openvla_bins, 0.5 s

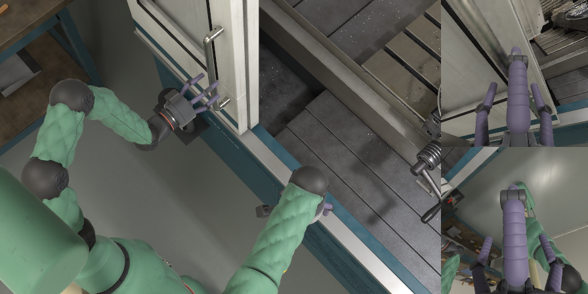R 189 168 1476, 5 39 92, 66 68 -32, 102. L -27 -177 1822, 75 -62 21, 66 68 -32, 74. Camera 2778, -6 -38 -92

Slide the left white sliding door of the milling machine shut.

128 128 128 128 128 128 255 135 122 130 128 128 128 83
